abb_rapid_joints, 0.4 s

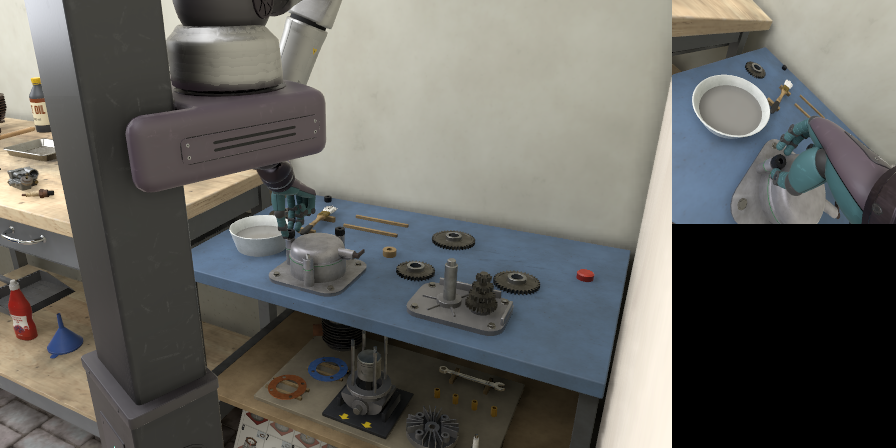R joints -27 80 21 110 24 -52 -25, 352 297 91, 0 0 -100, 90 44 0, 27, tips 15 25 124, 24 68 125, 6 68 125, -10 41 66, -22 39 59. Torso joints 949. Base. Camera -314 -638 572, 60 70 -38, 76 -65 -1
MoveAbsJ [-27.4,80.4,20.6,109.8,24.5,-51.7,-24.9], vmax, fine, tool0;
g_MoveTo 27.3;
Set_thumb [14.7,25.4,124.2];
Set_index [23.6,67.7,125.3];
Set_middle [6.3,67.7,125.4];
Set_ring [-9.9,40.5,65.8];
Set_little [-21.7,39.2,59.1];
Set_torso [949.1];
Set_base [0.0,0.0,0.0];

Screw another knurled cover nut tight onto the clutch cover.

MoveAbsJ [-9.1,80.8,22.8,104.6,-34.1,-22.3,-35.9], vmax, fine, tool0;
g_MoveTo 27.9;
Set_thumb [13.9,24.8,124.4];
Set_middle [6.9,68.2,125.4];
Set_ring [-9.9,40.6,66.0];
Set_little [-21.0,39.0,58.4];
Set_torso [950.2];
Set_base [0.1,0.0,0.0];
